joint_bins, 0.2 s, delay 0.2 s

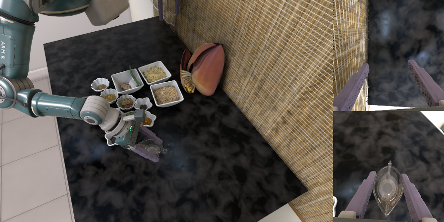R joints -26 35 18 110 -142 51 2, 325 -380 89, 64 -4 -77, -8 -100 -1, 50. L joints 30 51 -27 109 61 -107 164, 312 275 165, 1 -1 -100, -77 -64 0, 80. Torso joints 605. Camera 377 -648 664, -5 59 -81, 100 9 0

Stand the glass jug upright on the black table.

136 131 123 103 138 115 116 134 128 128 128 128 128 128 128 255 128
